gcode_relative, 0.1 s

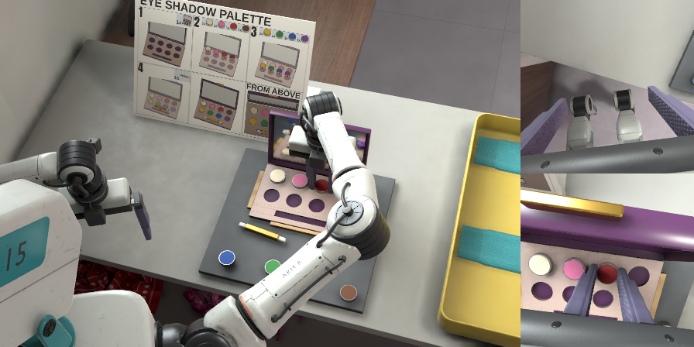R 478 -508 35, 0 0 -100, -43 -90 0, 32. L 366 -66 137, 0 0 -100, 0 -100 0, 128. Base. Camera -409 -333 1404, 57 -3 -82, -14 -99 -7

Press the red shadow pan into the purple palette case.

T1 G91 G1 X-0.2 Y-0.1 Z1.0 A-0.3 B-0.3 C-0.1 S47.3
